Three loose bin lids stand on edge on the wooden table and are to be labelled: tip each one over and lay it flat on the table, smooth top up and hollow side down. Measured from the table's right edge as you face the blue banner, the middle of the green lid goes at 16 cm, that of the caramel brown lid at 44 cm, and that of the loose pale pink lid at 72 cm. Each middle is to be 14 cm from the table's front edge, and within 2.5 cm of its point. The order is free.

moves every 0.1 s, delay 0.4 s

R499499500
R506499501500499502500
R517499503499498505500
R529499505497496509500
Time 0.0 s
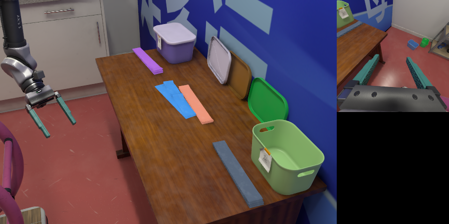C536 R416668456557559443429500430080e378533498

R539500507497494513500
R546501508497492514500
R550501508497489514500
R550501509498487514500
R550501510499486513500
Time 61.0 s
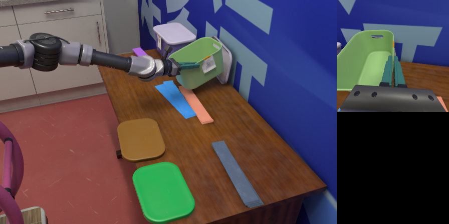C536 R533679582587519546546506411003e389634525

R512500486501502501500
R511498481502503500500
R510498476502503500500
R511497466502504499500
R512497456501508499500
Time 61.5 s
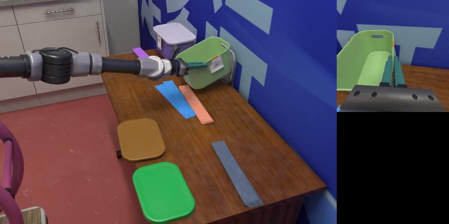C536 R541679581588518544544507410003e401640511

R511498451
R510497454500508499500
R511497458
R511498462
R513498461
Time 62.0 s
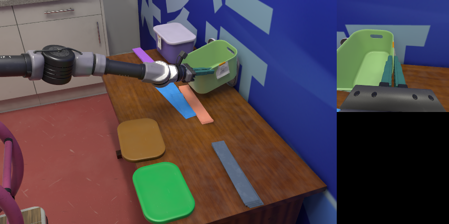C536 R547680568589519542541510409004e404638508

R512498462
R512497462
R513497462
R513497463
R514498461
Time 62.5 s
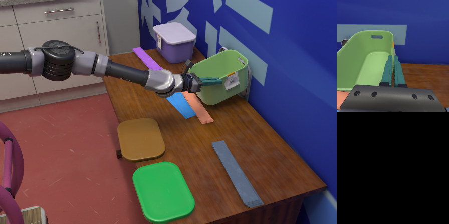C536 R553680547590519538537509408004e404635509

R514497461
R513497463
R504497470
R492497482
R481498497501503500500
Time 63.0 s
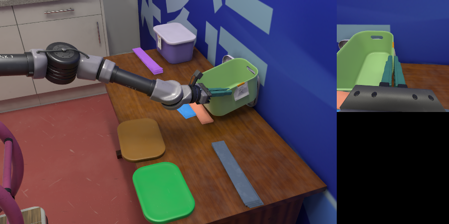C536 R560680527590519539538510408004e410633501

R477499504500505502500
R478501513500509505500
R480503517499513508500
R481504521499515509500
R480504522499516510500
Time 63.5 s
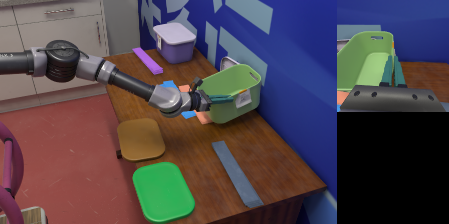C536 R557680517591519536535510407004e410631502

R481504522499516510500
R481502522499516510500
R483503519500514509500
R485502516500512507500
R489501512500509505500
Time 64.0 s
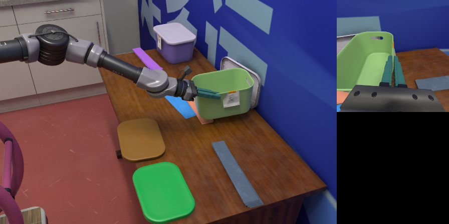C536 R548682525594532515512511401004e399625518

R491500510500506504500
R495500505
R498499502501501500500
hold
hold
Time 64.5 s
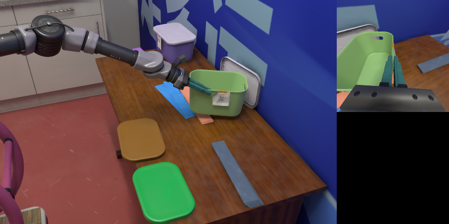C536 R540685535588546492486509401004e395618523

R499497500500500500500
hold
R499496503500497499500
R498495506499493499500
R498494510498490499500
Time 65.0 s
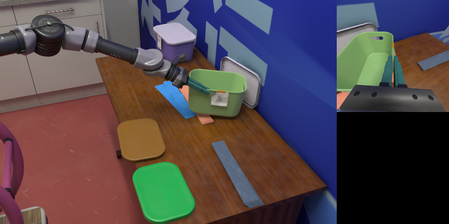C536 R539685536588547490484509402004e395618523

R499493512498490500500
R504495512498492500500
R510495511
R512498509
R511497507501499499500
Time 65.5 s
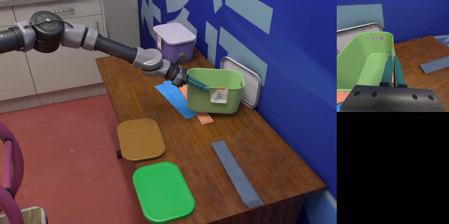C536 R539684539588547498495506400004e395615524

R506494504
R502491501
R500486501
R500486500
R499485500
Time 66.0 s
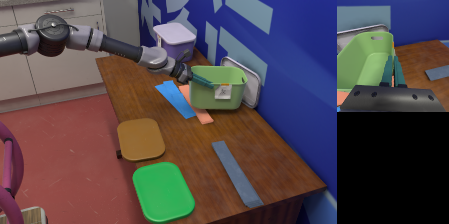C536 R544683544588547502500505400004e401616518

R498487499501500499500
R496490498502500497500
R494494497503501495500
R489499494504501493500
R484503491506500492500
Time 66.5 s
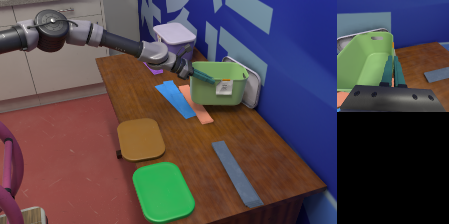C536 R544677544588547503500505400004e401612518

R478506486506500490500
R474507484506500489500
R470508482506500490500e458544521
R468507480506501491500
R469504480504501493500
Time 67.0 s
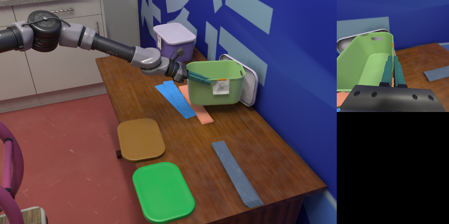C536 R539677541592538505501512401004e392616526

R472502483502500495500
R479499486
R485499490501501499500
R492498495
R496498498
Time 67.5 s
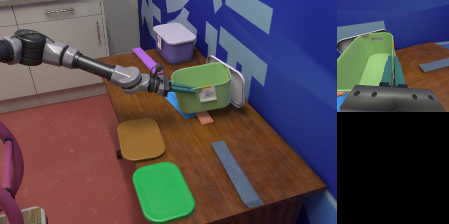C536 R524681532597523508503519402004e372635537

R499498499501500499500
hold
hold
R490498506501501499500
R480498514502503499500
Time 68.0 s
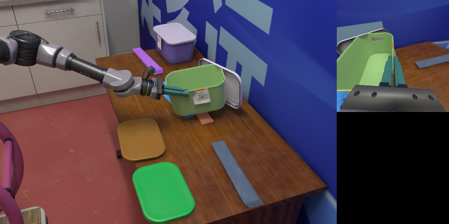C536 R518682528597522507503520402004e365637539

R469497524502505499500
R463497527502506499500
R458497532502506500500
R456497532503507500500
R455496534503507499500
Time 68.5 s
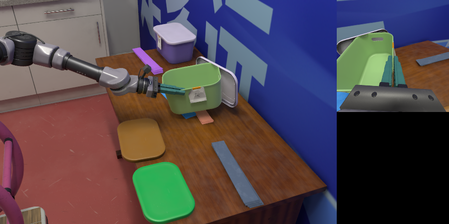C536 R513682532597522505500521402004e361638541

R455498533502507499500
R455498533502506499500
R455498533503506500500
R454498532503507500500e466509498
R452499528502507499500e466510496
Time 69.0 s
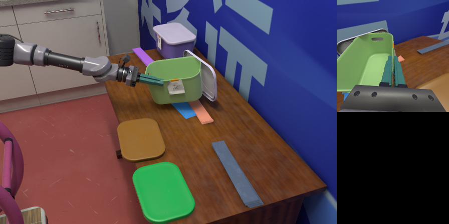C536 R492681549597522493488523404004e338642546

R449503517502505499500e461509495
R447506504501503500500e456501496
R447510492e452500494
R448511485500500500500e451503490
R452511482e454506487
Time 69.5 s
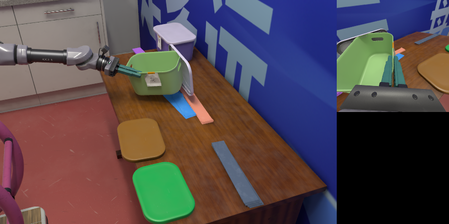C536 R468682566596523482476526406004e319646546

R456510483501501500500e458507485
R459508483501501500500e462507484
R460506484e463506483
R460502485500500500500e463500484
R460500485499500502500e464493486
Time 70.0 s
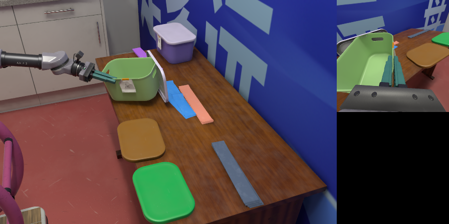C536 R441688561595525481475525407004e294647542

R461497485499500503500e465485488
R463495485499501504500e469477491
R471489489497501509500e481455504
R481483493494500514500e496434516
R487479495493500517500e509420521
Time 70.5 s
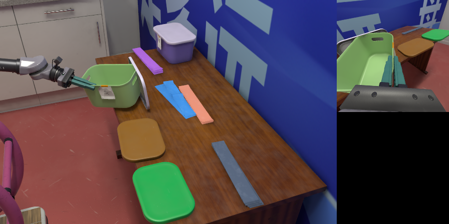C536 R420690554594527481474524406004e274646535

R489478495494500518500e517416518
R488478495494501518500e522419512
R486482494494501517500e522429506
R480499492495500513500e511458500
R474518490497500508500e498487497
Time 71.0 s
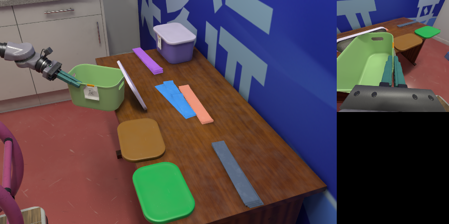C536 R408684550586546477470509405004e267619538

R475530490499500503500e489512497
R479533492e487523497
R485534494501500499500e489529498
R489533496501500498500e492530499
R494530497e496527500
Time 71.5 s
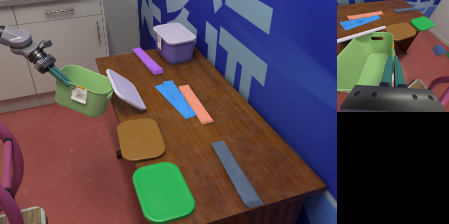C536 R398684546572563472469493405004e274590541

R496526498e499523500
R497524499501500500500e500521501
R496523498e501518501
R493518496500500502500e501509501
R488511495499500504500e502497501
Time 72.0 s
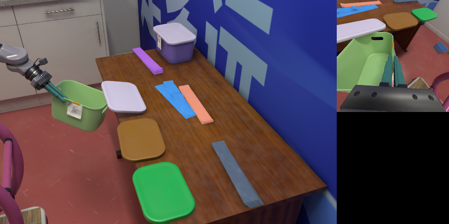C536 R392701544573562472469494405004e269604540

R482497493498500506500e500479500
R478484492498500507500e499465498
R481479494498500507500e500463498
R487482495499500505500e501472498
R494489496e501486499
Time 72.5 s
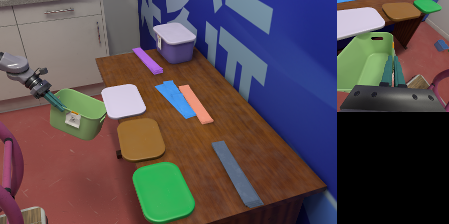C536 R388711542571565471470491405004e270609540

Re500496500
hold
R500499500500500500500
R500497500
R500487500499500501500
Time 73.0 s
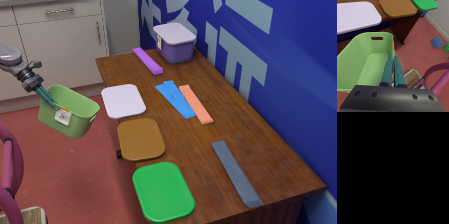C536 R381704540565570470471486405004e270594539

R501475500499501502500e504477498
R502462500499501503500e507465496
R505453501499500504500e508458494
R513449505
R522449507
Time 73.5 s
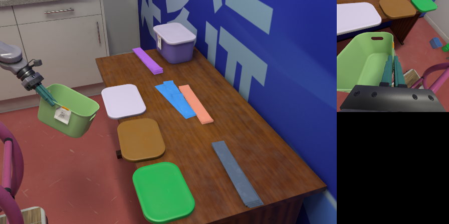C536 R381701540564570469471484406004e271593539

R528450509500501499500
R531453508501501498500
R537465498502502496500e518488503
R543478486502503494500e520500508
R547491475503504493500e522510513
